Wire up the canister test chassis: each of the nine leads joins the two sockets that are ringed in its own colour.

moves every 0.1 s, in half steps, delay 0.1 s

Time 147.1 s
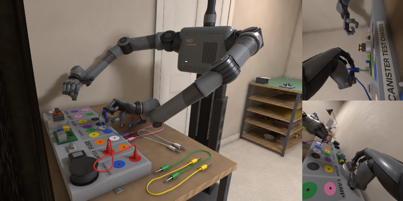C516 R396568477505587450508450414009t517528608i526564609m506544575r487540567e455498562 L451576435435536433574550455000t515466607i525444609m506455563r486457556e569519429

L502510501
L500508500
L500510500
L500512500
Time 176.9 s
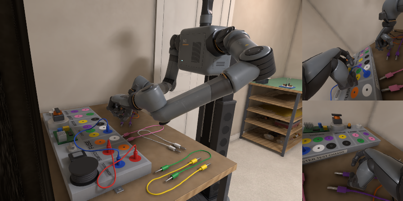C516 R459595485503591458402511515009t517528608i526564609m506544575r487540567e531562576 L465567425460587529569549448009t517472607i526436609m506456575r487460567e582509399

hold
R500500500
hold
R501502498
R498514492500504500500e485496502
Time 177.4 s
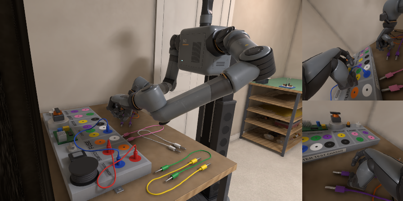C516 R459596485503591458402511515009t517528608i526564609m506544575r487540567e531562577 L465567425460587529569549448009t517472607i526436609m506456575r487460567e582509399

R495526485500506500500e471494501
R494530487500506500500e479496496
R495530490500506500500e494500491
R497528493
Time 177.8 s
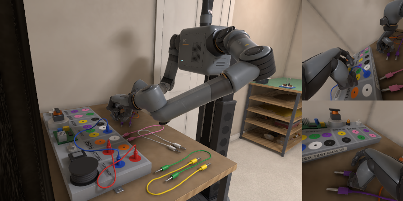C516 R458600483502591458402510518009t517528608i526564609m506544575r487540567e527562577 L465567425460587529569549448009t517472607i526436609m506456575r487460567e582509399

R499522497
R500522500
R500528500t500499500
R500530500t500503500i500497500m500500498r500500498
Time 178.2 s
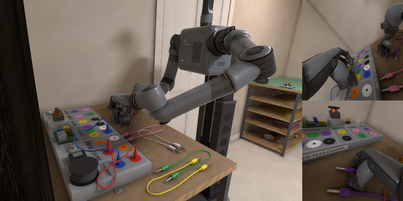C516 R457603482500591458402509520009t518529607i526564608m506544575r487540567e527562576 L466567425460587529569550447009t517472607i526436609m506456575r487460567e582509399

R498530499t500508498i499493498m500500497r500500497
R500530500t501512497i499490497r500500497
R500532500m500500497r500500497
Rt500506499i500496499m500500497r500500497
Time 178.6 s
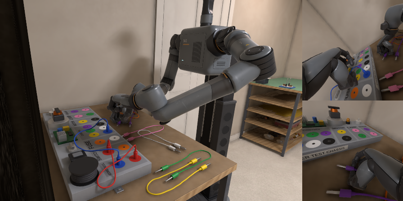C516 R457603482499591458402508520002t519533605i525558606m506544573r487540565e527562575 L466567425460587529569550447009t517472607i526436609m506456575r487460567e582509399

Rt499501502i500500502m500500497r500500497
Rt498497503i500504503m500500497r500500497
Rm500500497
R503526502m500500501r500501500
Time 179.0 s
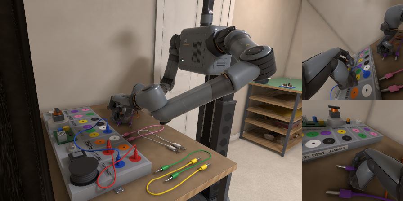C516 R456603482500591458402509520001t519533604i525558605m506544569r487540562e526562575 L466567425460587529569550447009t517472607i526436609m506456575r487460567e582509399

R502510504m500500503r500500502
R503490507
R502474508t499498502m500500503r500500503
R500462507i500500501
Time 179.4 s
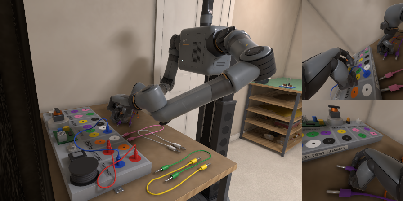C516 R457603483501591459403510520004t518531607i525561608m506544570r487540563e527562576 L465567425460587529569549448009t517472607i526436609m506456575r487460567e582509399

R501468506t500498501i500503501m500500504r500500504
R502482504
Rt500498500
hold
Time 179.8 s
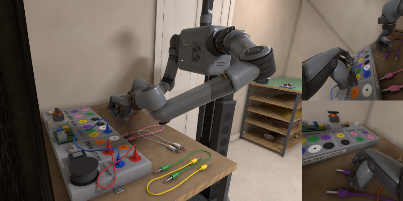C516 R457597484501591458403510520008t517529608i525563609m506544574r487540566e527562576 L465567425460587529569549448009t517472607i526436609m506456575r487460567e582509399

hold
hold
R497518493500510500500e496500491
R495536490500520500500e488498485
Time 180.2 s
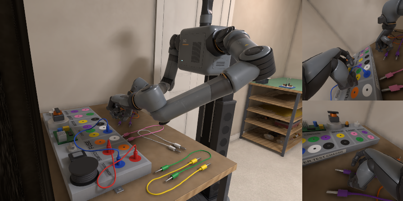C516 R457597484501591458403510520009t517528607i526564609m506544575r487540567e527562576 L465567425460587529569549448009t517472607i526436609m506456575r487460567e582509399

R495540490500520500500e483498490
R496534495500514500500e488498493
R498530499500508500500
R502532501
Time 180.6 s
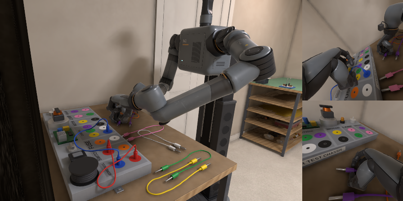C516 R455603482495591458406510532008t518528607i525563608m506544575r487540567e525561574 L465567425460587529569549448009t517472607i526436609m506456575r487460567e582509399

R501534503
hold
Rt500503500i500498500m500500498r500500498
Rt500507499i500495499m500500497r500500497
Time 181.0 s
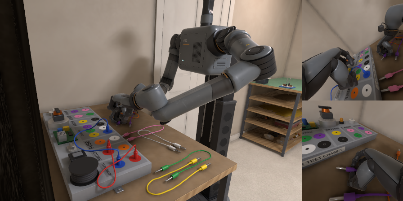C516 R455603482493590458406508533008t518529606i525563607m506544575r487540567e525561573 L466567425460587529569550447009t517472607i526436609m506456575r487460567e582509399

Rt500509498i499493498
Rm500500497r500500497
R504530500m500500497r500500497
R504520500t500510498i499492498m500500497
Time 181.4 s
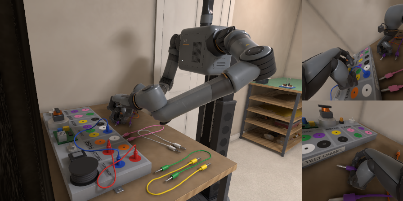C516 R455603482493591459406508533002t519533605i525559606m506544572r487541565e524561573 L466567425460587529569550447009t517472607i526436609m506456575r487460567e582509399

R503508502t501514496i499489496m500500497r500500497
R503506502t501514495i499488495m500500497r500500497
Rt502515494i499487494m500500497
Ri499486493m500500497r500500497
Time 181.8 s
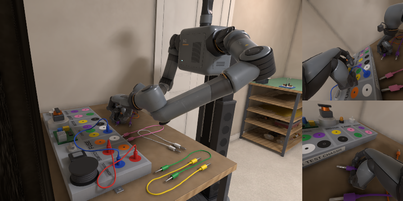C516 R455603482495591459406510534000t518535605i525559606m506544568r487541562e525562573 L465567425460587529569549448009t517472607i526436609m506456575r487460567e582509399

Rm500500497
hold
R501508503t502515493m500501498r500501498
R501500503
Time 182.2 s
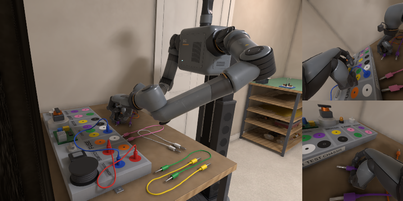C516 R455603482495591458406510534000t518536606i525559607m506544564r487541558e525561573 L465567425460587529569549448009t517472607i526436609m506456575r487460567e582509399

R501488503
R500474500
R500462500t503512495i499487494r500501499
R500464500t503508497i499491496m500500499
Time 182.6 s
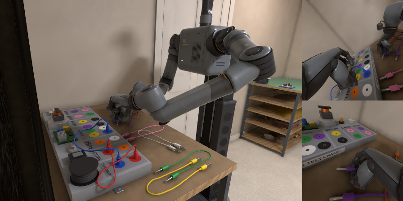C516 R456600482495591459406510534000t516536606i525558607m506545563r487542557e525562573 L465567425460587529569549448009t517472607i526436609m506456575r487460567e582509399

R500472500t503506498i499493497r500501499
R500484500
Rm500500501
hold
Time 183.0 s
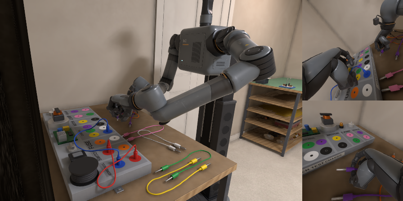C516 R456594482495591459406510534000t516535607i525558608m506545562r486543556e525561572 L465567425460587529569549448009t517472607i526436609m506456575r487460567e582509399

hold
R489478503510494506500e477494502
R475456506519486514500
R468448506524484517500t503508496i500492496r500500501
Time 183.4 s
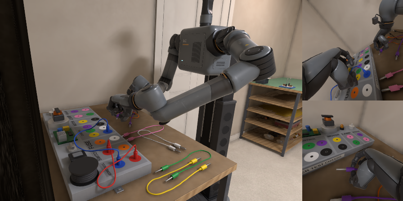C516 R454591483493593463405506531000t516535607i525558608m506545563r486543556e523561572 L465567425460587529569549448009t517472607i526436609m506456575r487460567e582509399

R469450504526482518500t502507497i499493497
R469450504528482520500
R468450506528482520500
R467452508528482520500
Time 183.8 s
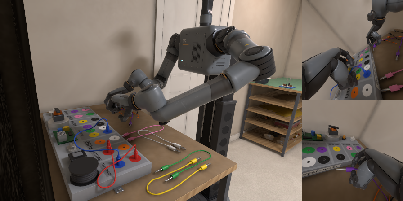C516 R448582484485596478402490520000t516535607i525558609m506545563r486543557e514558572 L465567425460587529569549448009t517472607i526436609m506456575r487460567e582509399

R464456506528482520500
R460458508528482520500e449474504
R457462509528482520500
R454468509528482520500
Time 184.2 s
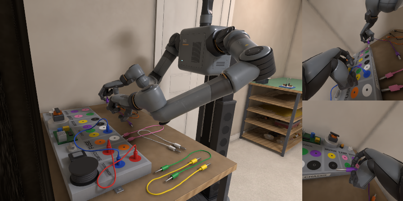C516 R438571487472596498404472500000t516535607i525558609m506545563r486543557e504553572 L465567425460587529569549448009t517472607i526436609m506456575r487460567e582509399

R451472507526482518500
R448476508526482518500
R448480508528482520500
R447484510527482521500
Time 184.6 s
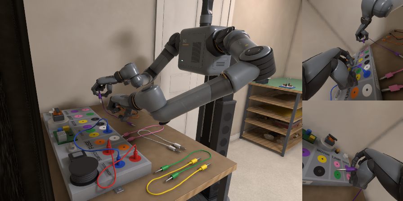C516 R427565489458590513410461481000t516535607i525558609m506545563r486543557e495548573 L465567425460587529569549448009t517472607i526436609m506456575r487460567e582509399

R446488511527480521500
R447492510525480520500
R445494509525482520500e472468515
R445496509528482520500
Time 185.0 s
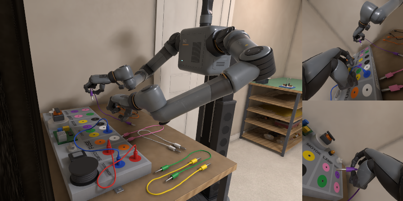C516 R414561492443579524421454460000t516535607i525558609m506545563r486543557e489542576 L465567425460587529569549448009t517472607i526436609m506456575r487460567e582509399

R444496510528482520500t503508496i500492496
R444500510527482521500
R447504510525480520500t503510495i499491494
R447508510525480520500t503512494i499489493
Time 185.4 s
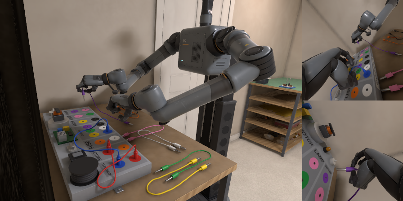C516 R402561494429563531434454441000t516535607i525558609m506545563r486543557e484536579 L465567425460587529569549448009t517472607i526436609m506456575r487460567e582509399

R449516511525482520500t503510495i499491495
R453524508525482520500t503509496i499492496r500500499
R457532509525482520500t503510496i499491495
R465540507521484515500t503508497i499493496
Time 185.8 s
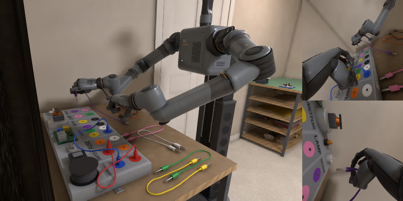C516 R391564497417546531449459424000t515535607i525558608m506545563r486543556e481532580 L465567425460587529569549448009t517472607i526436609m506456575r487460567e582509399

R476542504514490511500t503510496i499491495
R488530504507494507500t503507497i500493497
R496514502
hold
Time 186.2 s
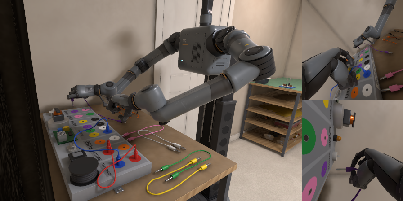C516 R386570498412537529457463417000t516535607i525558608m506545563r486543556e480532577 L465567425460587529569549448009t517472607i526436609m506456575r487460567e582509399

hold
hold
hold
hold
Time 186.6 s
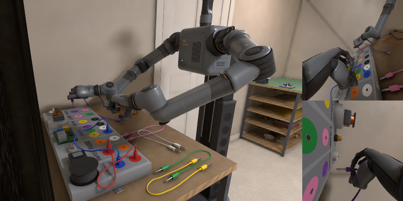C516 R386571498412537529458463417000t516535607i525558609m506545563r486543556e480532577 L465567425460587529569549448009t517472607i526436609m506456575r487460567e582509399

hold
hold
hold
hold
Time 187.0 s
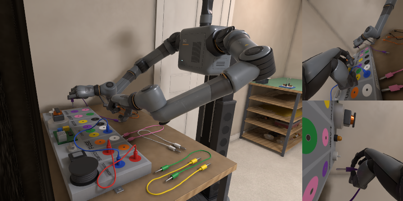C516 R386571498412537529458463417000t516535607i525558609m506545563r486543556e480532577 L465567425460587529569549448009t517472607i526436609m506456575r487460567e582509399

hold
hold
hold
R503512499499500497500e497498498
R504524500497500493500
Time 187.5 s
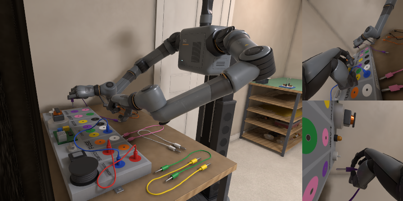C516 R386571498412537529458463417000t516535607i525558609m506545563r486543556e480532577 L465567425460587529569549448009t517472607i526436609m506456575r487460567e582509399

R504526500498500492500
R504524500500500493500
R503516499
R502510501498500499500
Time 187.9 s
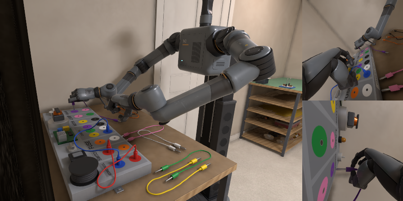C516 R387576498414541529456464418000t516535607i525558609m506545563r486543556e481532577 L465567425460587529569549448009t517472607i526436609m506456575r487460567e582509399

R500510500
R500512500
R500510500
R502510501
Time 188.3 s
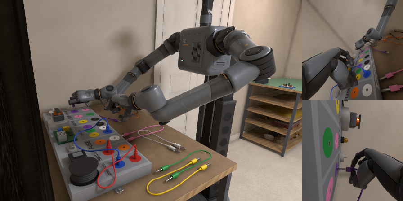C516 R387578498414542528456464418000t516535607i525558609m506545563r486543556e481533576 L465567425460587529569549448009t517472607i526436609m506456575r487460567e582509399

hold
hold
hold
hold
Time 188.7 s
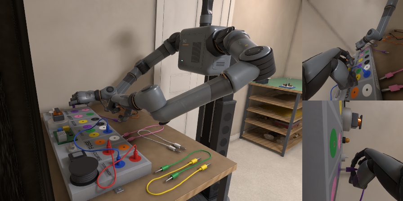C516 R387580498414542528456464418000t516535607i525558609m506545563r486543556e481534575 L465567425460587529569549448009t517472607i526436609m506456575r487460567e582509399

R501502498501500503500
R503506499501500506500
R503510499
R500514500500500500500
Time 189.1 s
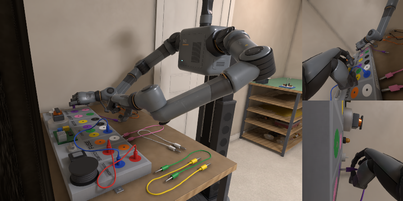C516 R387581498413540528457463418000t516535607i525558609m506545563r486543556e481534575 L465567425460587529569549448009t517472607i526436609m506456575r487460567e582509399

R500516500495500490500t502508496i499492495r500500501
R499516502491502480500t503510495i499491494
R497514501491502476500t504512495i499489494
R498512499491502476500t505513494i499488493
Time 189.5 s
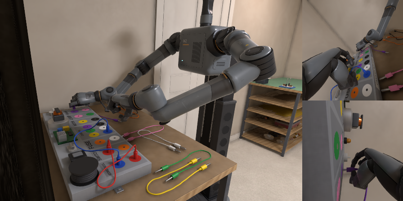C516 R387583498417548527453464420000t515536607i525558608m506545563r486543557e482534575 L465567425460587529569550447009t517472607i526436609m506456575r487460567e582509399

R500516500494502482500t505516492i499486491
R500526500t506517491i499484490
R500536500
R500548500
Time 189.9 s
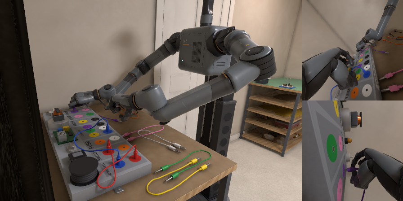C516 R387584498421556526449465422000t512537606i525557608m506545563r486543557e482534575 L466567425460587529569550447009t517472607i526436609m506456575r487460567e582509399

R500558500
R498558499
R501548498
R501544498
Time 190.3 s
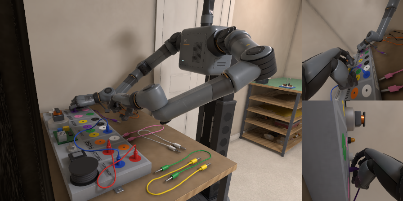C516 R387588498421556526449464422000t510538604i525557608m506545563r486543557e483536572 L466567425460587529569550447009t517472607i526436609m506456575r487460567e582509399

R499528497
R499512497
R499506497e497494505
hold
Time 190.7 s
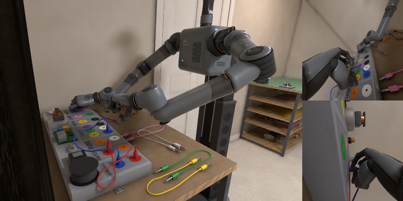C516 R388588498422557526448465422000t511538604i525557608m506545563r486543557e483536573 L465567425460587529569550447009t517472607i526436609m506456575r487460567e582509399

R499508497
R499508497
hold
hold
R499502497
